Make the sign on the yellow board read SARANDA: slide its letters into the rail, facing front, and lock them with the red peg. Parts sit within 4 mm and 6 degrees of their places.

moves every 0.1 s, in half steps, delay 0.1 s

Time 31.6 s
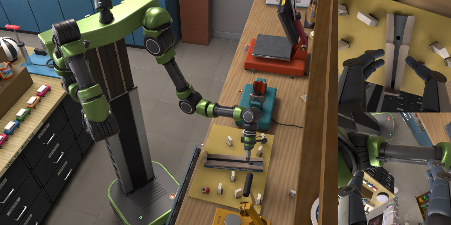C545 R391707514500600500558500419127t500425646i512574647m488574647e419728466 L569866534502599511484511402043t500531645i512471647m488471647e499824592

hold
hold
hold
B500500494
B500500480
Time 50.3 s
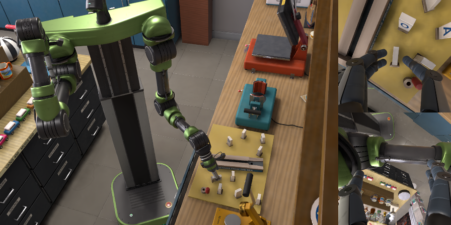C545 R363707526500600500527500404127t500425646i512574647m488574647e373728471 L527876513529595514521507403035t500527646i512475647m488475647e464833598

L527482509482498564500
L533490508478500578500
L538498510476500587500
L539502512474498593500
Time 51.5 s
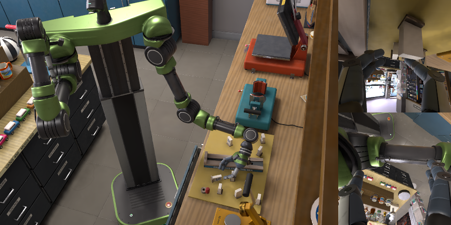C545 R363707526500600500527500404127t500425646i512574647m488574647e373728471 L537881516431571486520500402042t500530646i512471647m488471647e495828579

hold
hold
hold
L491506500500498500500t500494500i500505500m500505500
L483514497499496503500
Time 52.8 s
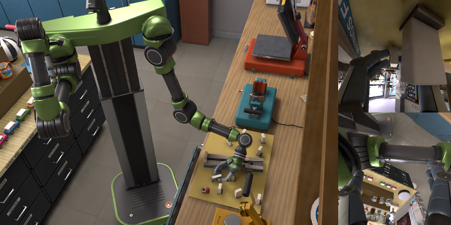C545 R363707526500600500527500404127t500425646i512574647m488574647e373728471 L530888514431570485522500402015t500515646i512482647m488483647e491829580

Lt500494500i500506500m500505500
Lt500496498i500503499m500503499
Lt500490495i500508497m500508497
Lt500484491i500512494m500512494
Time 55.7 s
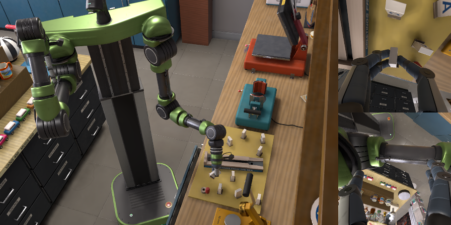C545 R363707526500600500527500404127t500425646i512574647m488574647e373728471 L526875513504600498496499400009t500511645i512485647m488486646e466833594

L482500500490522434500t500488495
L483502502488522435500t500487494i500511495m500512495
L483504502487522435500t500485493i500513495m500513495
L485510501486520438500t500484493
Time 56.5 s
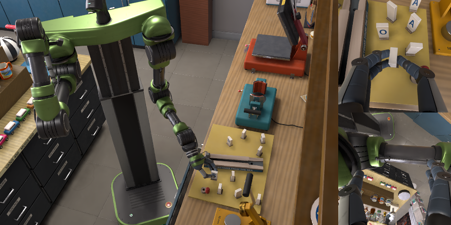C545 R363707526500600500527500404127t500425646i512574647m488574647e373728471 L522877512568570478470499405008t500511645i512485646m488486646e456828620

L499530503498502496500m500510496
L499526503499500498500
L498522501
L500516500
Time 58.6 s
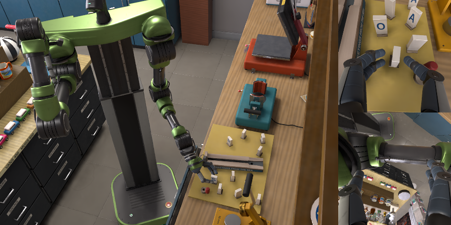C545 R363707526500600500527500404127t500425646i512574647m488574647e373728471 L521883512571566475468498405040t500529645i512472647m488472646e456828621

L469454513
L469450513
L478452510501500502500
L491460504503500507500
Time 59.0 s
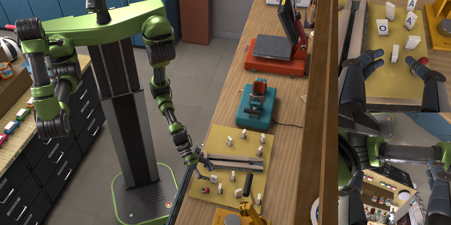C545 R363707526500600500527500404127t500425646i512574647m488574647e373728471 L517876513571566475468498405043t500531645i512470647m488471646e457827626

L504466500507500519500
L513472496511498532500
L520478495515500548500
L523484493519500557500
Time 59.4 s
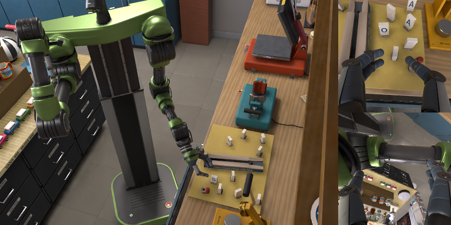C545 R363707526500600500527500404127t500425646i512574647m488574647e373728471 L516870514564573478469499405043t500531645i512470647m488470646e456827624

L527490491521502566500
L529492491523502567500
L530496492524502568500
L529500495522500565500
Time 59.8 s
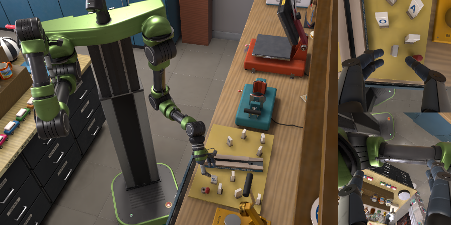C545 R363707526500600500527500404127t500425646i512574647m488574647e373728471 L520869512533594488469499405043t500531645i512470647m488470646e458832606

L523504498517500549500
L513506500513500531500
L505504502508500516500
hold
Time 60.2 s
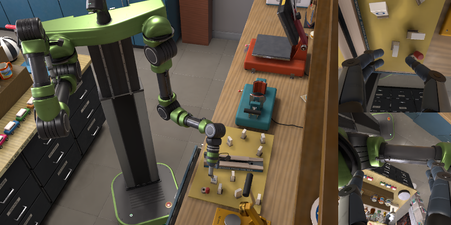C545 R363707526500600500527500404127t500425646i512574647m488574647e373728471 L523870511502600499469500405043t500531645i512470647m488470646e470833590

L499500503
hold
hold
L502516499497504499500t500496500i500504500m500504500
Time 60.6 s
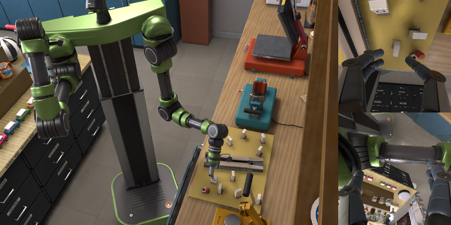C545 R363707526500600500527500404127t500425646i512574647m488574647e373728471 L523870511499600501469501405043t500531645i512470647m488470646e471833589

L503532496497506499500t500495500i500505500
L501544497497508499500t500495500m500504500
L502544499499506498500t500495500i500505500m500504500
L500536500499506498500t500495500i500505500m500504500
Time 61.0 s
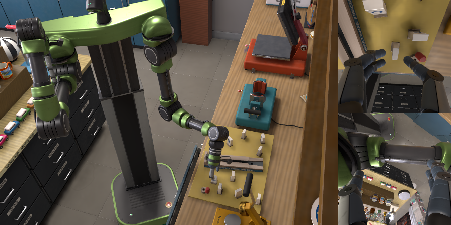C545 R363707526500600500527500404127t500425646i512574647m488574647e373728471 L524875511500600500466500406035t500527645i512474646m488474646e471833589

L500524500t500495500i500505500m500504500
L500512500t500495500i500505500m500504500
Lt500495500i500505500m500504500
Lt500495500i500505500m500504500
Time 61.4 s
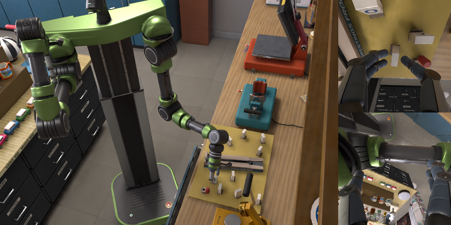C545 R363707526500600500527500404127t500425646i512574647m488574647e373728471 L524880510500600500464500407025t500521645i512480646m488478646e471833589

Lt500495500i500505500m500504500
Lt500495500i500505500m500504500
Lt500495500i500505500m500504500
Lt500495500i500505500m500504500
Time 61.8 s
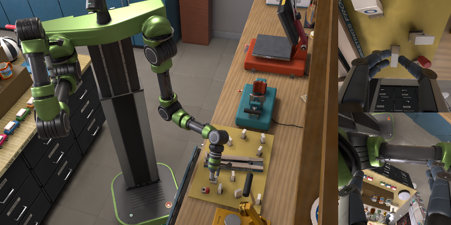C545 R363707526500600500527500404127t500425646i512574647m488574647e373728471 L524880510500600500464500407014t500515645i512485647m488483646e471833589

L499496503t500499500i500501500m500499500
L499482503t500487494i500510496m500509497
L506464504t500476486i500519491m500519492
L528438511500496500500t500468479i500527486m500526487
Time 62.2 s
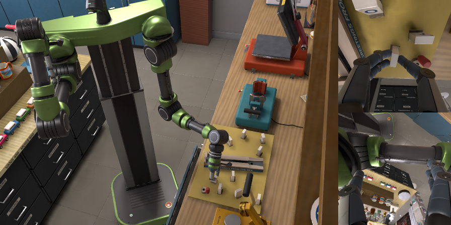C545 R363707526500600500527500404127t500425646i512574647m488574647e373728471 L524879510500600500464500407010t500513646i512487647m488484646e471833589

L555420518502492499500t500470481
L591416527504486500500i500528485m500526487
L619426536506484499500
L635450541506484499500
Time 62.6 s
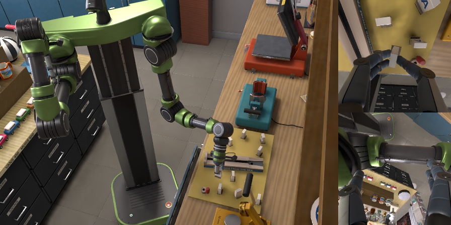C545 R363707526500600500527500404127t500425646i512574647m488574647e373728471 L532867513501600500467500405007t500510644i512487647m488485646e476832585

L643474544508484498500
L646490545508486498500
L645498543507488497500
L643502544505490497500t500472483
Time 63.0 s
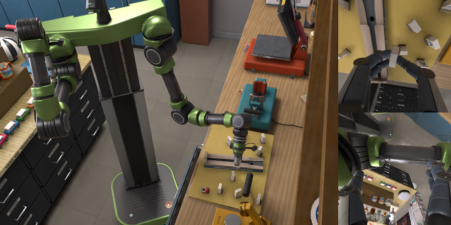C545 R363707526500600500527500404127t500425646i512574647m488574647e373728471 L557861520500600505477505403007t500510644i512487647m488485646e491829578

L641508543505492497500
L634524542505494497500
L619540536505496497500
L586548527505496497500
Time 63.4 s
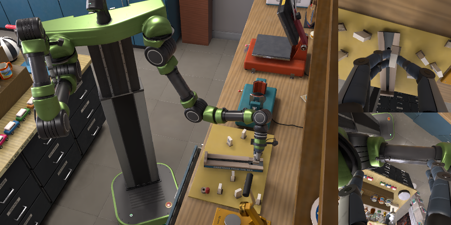C545 R363707526500600500527500404127t500425646i512574647m488574647e372728471 L582863527501600508482508402007t500510644i512487647m488485646e508822575

L553542517
L521528507
hold
hold
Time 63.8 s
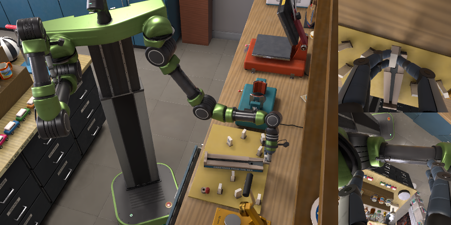C545 R364707526500600500527500404127t500425646i512574647m488574647e372728471 L594871530501599511484510402007t500510644i512487647m488485646e516817574

hold
hold
hold
hold
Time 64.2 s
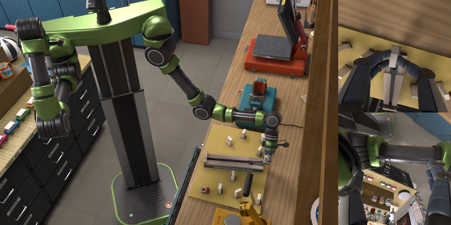C545 R363707526500600500527500404127t500425646i512574647m488574647e373728471 L594871530501599510484511402007t500510644i512487647m488485646e516817574

hold
L496496502t500473484i500528484
hold
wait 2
L496506500501492497500
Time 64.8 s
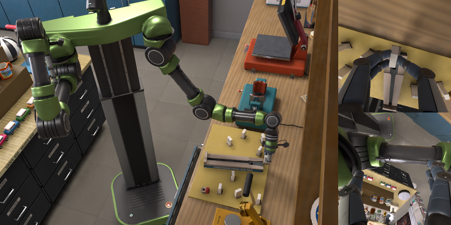C545 R363707526500600500527500404127t500425646i512574647m488574647e373728471 L594871530502599510484511402007t500510644i512487646m488485646e516817574

L491514500500484496500
L485518501
L475514503499492498500
L461508506
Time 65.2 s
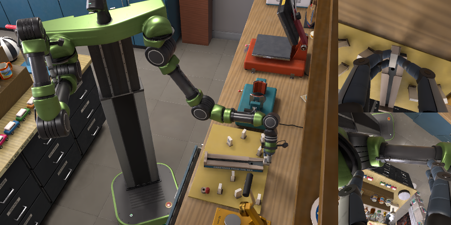C545 R364707526500600500527500404127t500425646i512574647m488574647e373728471 L594873530502599511490511401007t500510644i512487646m488485646e514819574

L444506509
L428504512
L420500514
L418498515
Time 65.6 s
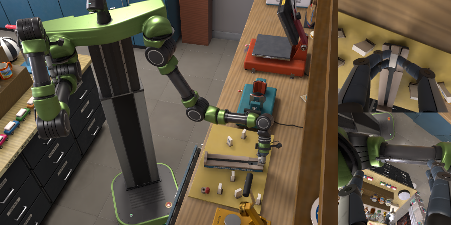C545 R363707526500600500527500404127t500425646i512574647m488574647e373728471 L585875531503599511491511401007t500510644i512487646m488485646e506823577

L424498512
L435498512
L449498509t500473485i500529484m500527486
L470498506
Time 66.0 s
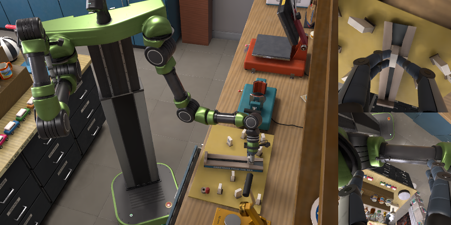C545 R363707526500600500527500404127t500425646i512574647m488574647e373728471 L572875533503599511491511401007t500510644i512487646m488485646e494828581

hold
L495498503
hold
hold
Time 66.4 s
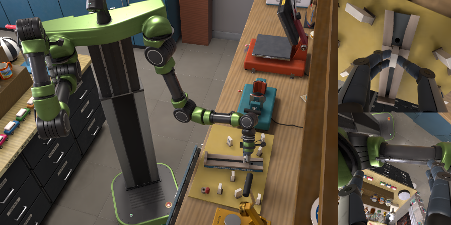C545 R363707526500600500527500404127t500425646i512574647m488574647e373728471 L569875534503599511491511401007t500511644i512487646m488485646e491829582

L499500503t500486493i500515493m500514494
Lt500499500i500501500m500501500
L498488501t500501500i500499500m500499500
L497474499t500502500i500497500m500497500
L495462489501496502500t500503500i500497500m500497500
L490460476500492504500t500509500i500492500m500492500
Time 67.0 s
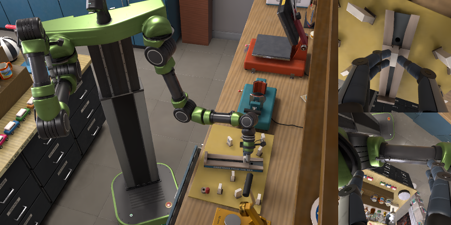C545 R363707526500600500527500404127t500425646i512574647m488574647e373728471 L569874534503599511491511401012t500513645i512485647m488483646e491829582

L481472447496482511500t500517500i500486499m500486500
L470486419494474514500i500488499m500490500
L462494394491466518500t500509501i500492500m500494500
L457498379490462520500
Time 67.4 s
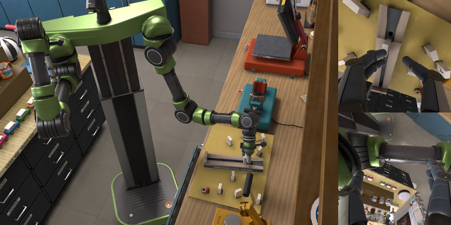C545 R363707526500600500527500404127t500425646i512574647m488574647e373728471 L566869526497600509500509400037t500527645i512473646m488472646e493828579

L454500373486458522500
L452498374485456520500t500501500
L456500386486458518500
L461500401486462513500
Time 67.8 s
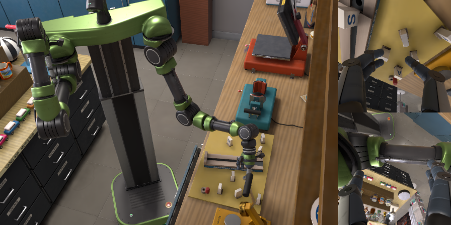C545 R363707526500600500527500404127t500425646i512574647m488574647e373728471 L558869504483599500523505403043t500531646i512470647m488471646e495827572

L473506431489472510500
L483508460492482506500
L491506482
hold
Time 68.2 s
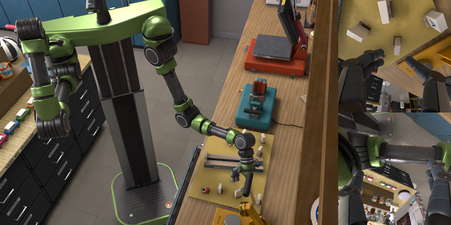C545 R363707526500600500527500404127t500425646i512574647m488574647e373728471 L552870490477597491541501409044t500531646i512470647m488471646e494826569

hold
hold
L499514503t500496500i500504500m500504500
L499532503t500495500i500505500m500505500
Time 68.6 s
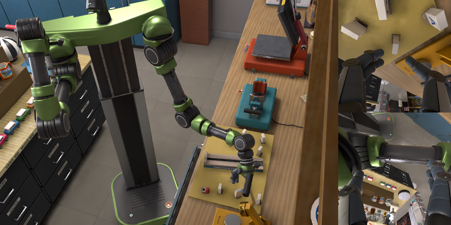C545 R363707526500600500527500404127t500425646i512574647m488574647e373728471 L552870489476597490542500409044t500531646i512470647m488471646e494826569

L498546501t500495500i500505500
L498546501t500495500i500505500m500505500
L498538501t500495500i500505500m500505500
L499526503t500495500i500505500m500505500
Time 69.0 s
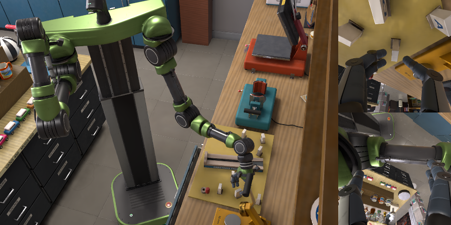C545 R363707526500600500527500404127t500425646i512574647m488574647e373728471 L552878489476597490542501409031t500525646i512476647m488476646e494826569

L499514503t500495500i500505500m500505500
Lt500495500i500505500m500505500
Lt500495500i500505500m500505500
Lt500495500i500505500m500505500
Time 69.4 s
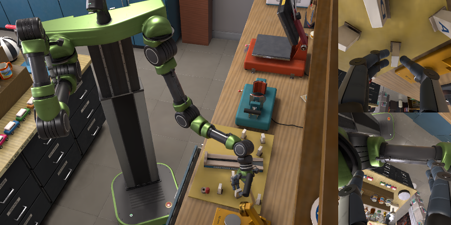C545 R363707526500600500527500404127t500425646i512574647m488574647e373728471 L552881489476597490542500409020t500519646i512482647m488482646e494826569

Lt500495500i500505500m500505500
Lt500495500i500505500m500505500
Lt500499500i500505500m500505500
L498496501t500493497i500505498m500505498
L499482503499502498500t500480490i500515493m500514493
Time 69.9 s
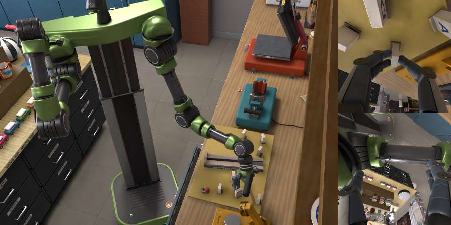C545 R363707526500600500527500404127t500425646i512574647m488574647e373728471 L552881489476597490542500409011t500515646i512487647m488487647e494826569

L502464504499506498500t500469481i500523487m500522488
L506438508500520500500t500468480i500525486m500524487
L514420515501538502500m500525487
L525416524500562500500t500471482i500526487
